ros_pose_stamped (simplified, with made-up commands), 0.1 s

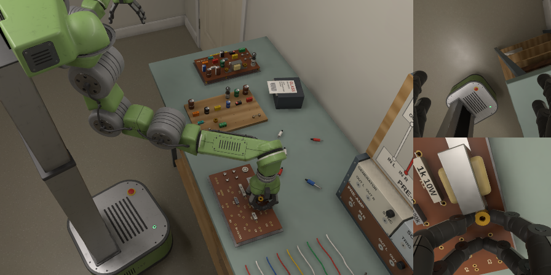R 386 -573 43, -4 -6 -100, 84 -54 0, 11, tips 18 -13 146, 18 14 146, -18 6 144, -18 -5 144. L 441 446 191, 0 0 -100, 80 -60 0, 126, tips 18 74 147, 18 -74 147, -18 -74 147, -18 74 147. Base. Camera -103 -962 1124, 36 52 -77, 82 -58 -1
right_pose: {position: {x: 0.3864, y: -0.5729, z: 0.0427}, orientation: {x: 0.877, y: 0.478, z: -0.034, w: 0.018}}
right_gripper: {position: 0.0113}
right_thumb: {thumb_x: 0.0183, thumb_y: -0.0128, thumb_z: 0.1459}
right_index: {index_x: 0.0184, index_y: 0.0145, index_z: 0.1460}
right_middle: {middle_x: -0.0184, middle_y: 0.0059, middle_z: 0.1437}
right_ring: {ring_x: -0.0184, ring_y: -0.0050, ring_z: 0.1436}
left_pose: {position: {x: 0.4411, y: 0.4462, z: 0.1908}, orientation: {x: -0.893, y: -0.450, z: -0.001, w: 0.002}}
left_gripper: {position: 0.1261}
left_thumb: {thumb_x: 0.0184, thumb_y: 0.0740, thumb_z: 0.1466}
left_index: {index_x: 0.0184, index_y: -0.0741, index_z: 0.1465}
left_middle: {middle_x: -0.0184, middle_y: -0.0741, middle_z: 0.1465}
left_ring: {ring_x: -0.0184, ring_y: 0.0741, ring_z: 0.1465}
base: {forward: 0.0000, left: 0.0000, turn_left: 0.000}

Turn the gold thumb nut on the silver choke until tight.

right_pose: {position: {x: 0.3814, y: -0.5691, z: 0.0429}, orientation: {x: 0.952, y: 0.302, z: -0.038, w: 0.011}}
right_gripper: {position: 0.0100}
right_thumb: {thumb_x: 0.0183, thumb_y: -0.0138, thumb_z: 0.1459}
right_index: {index_x: 0.0184, index_y: 0.0155, index_z: 0.1460}
right_middle: {middle_x: -0.0184, middle_y: 0.0069, middle_z: 0.1437}
right_ring: {ring_x: -0.0184, ring_y: -0.0060, ring_z: 0.1436}
left_pose: {position: {x: 0.4408, y: 0.4463, z: 0.1909}, orientation: {x: -0.893, y: -0.450, z: -0.001, w: 0.001}}
base: {forward: 0.0001, left: 0.0000, turn_left: 0.000}
